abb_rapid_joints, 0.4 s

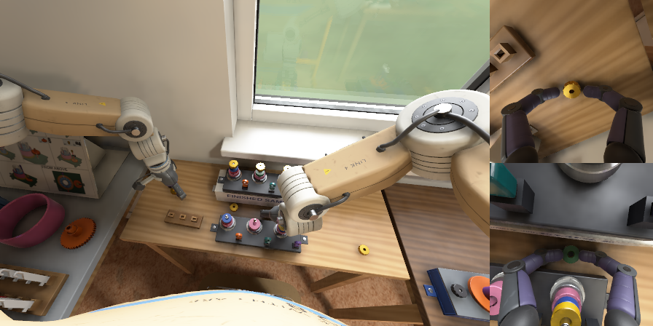R joints 88 -6 -126 103 -61 -34 -76, 360 -69 0, 41 3 -91, 8 -100 0, 21, tips 0 -20 129, 0 18 129. L joints 89 34 -117 92 -61 -4 23, 395 282 4, 0 -1 -100, 58 81 0, 33, tips 0 25 130, 0 -24 131. Torso joints 462. Base. Camera 99 11 584, 61 8 -79, 12 -99 0
T_ROB_R: MoveAbsJ [88.2,-6.3,-126.2,102.7,-61.3,-34.5,-75.6], vmax, fine, tool0;
T_ROB_R: g_MoveTo 21.3;
T_ROB_R: Set_thumb [0.0,-19.9,128.8];
T_ROB_R: Set_index [0.0,18.0,129.1];
T_ROB_L: MoveAbsJ [88.9,33.5,-117.5,91.9,-60.5,-3.7,22.6], vmax, fine, tool0;
T_ROB_L: g_MoveTo 33.2;
T_ROB_L: Set_thumb [0.0,25.3,130.1];
T_ROB_L: Set_index [0.0,-24.4,130.8];
Set_torso [462.0];
Set_base [0.0,0.0,0.0];

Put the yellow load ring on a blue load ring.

T_ROB_R: MoveAbsJ [89.7,-6.2,-125.2,104.3,-62.6,-33.7,-74.5], vmax, fine, tool0;
T_ROB_R: g_MoveTo 5.7;
T_ROB_R: Set_thumb [0.0,-7.6,123.8];
T_ROB_R: Set_index [0.0,0.1,120.8];
T_ROB_L: MoveAbsJ [88.9,33.5,-117.5,92.0,-60.5,-3.7,22.6], vmax, fine, tool0;
T_ROB_L: g_MoveTo 33.0;
T_ROB_L: Set_thumb [0.0,25.2,130.1];
T_ROB_L: Set_index [0.0,-24.3,130.9];
Set_base [0.2,0.1,0.0];
